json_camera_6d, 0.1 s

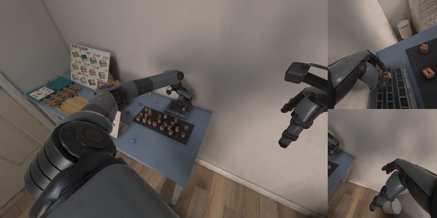R 294 37 297, 0 70 72, 65 -54 53, 96, tips 17 -13 122, 29 106 123, 6 107 125, -18 107 121. L 133 -22 815, 0 71 70, -99 -7 8, 11, tips 17 -27 123, 25 -65 125, 6 -44 74, -13 -40 67. Camera 621, 0 -70 -72
{"right": {"position": [0.294, 0.037, 0.297], "rotation": [-0.759, -0.466, 0.455, 0.651, -0.543, 0.530], "gripper": 0.096, "thumb": [0.017, -0.013, 0.122], "index": [0.029, 0.106, 0.123], "middle": [0.006, 0.107, 0.125], "ring": [-0.018, 0.107, 0.121]}, "left": {"position": [0.133, -0.022, 0.815], "rotation": [-0.106, 0.701, -0.706, -0.994, -0.071, 0.079], "gripper": 0.011, "thumb": [0.017, -0.027, 0.123], "index": [0.025, -0.065, 0.125], "middle": [0.006, -0.044, 0.074], "ring": [-0.013, -0.040, 0.067]}}

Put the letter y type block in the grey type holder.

{"right": {"position": [0.294, 0.037, 0.297], "rotation": [-0.759, -0.466, 0.455, 0.651, -0.543, 0.530], "gripper": 0.096, "thumb": [0.017, -0.013, 0.122], "index": [0.029, 0.106, 0.124], "middle": [0.006, 0.107, 0.125], "ring": [-0.018, 0.107, 0.121]}, "left": {"position": [0.131, -0.033, 0.801], "rotation": [-0.054, 0.703, -0.709, -0.999, -0.034, 0.042], "gripper": 0.011, "thumb": [0.017, -0.027, 0.123], "index": [0.025, -0.065, 0.125], "middle": [0.006, -0.044, 0.074], "ring": [-0.013, -0.040, 0.066]}}
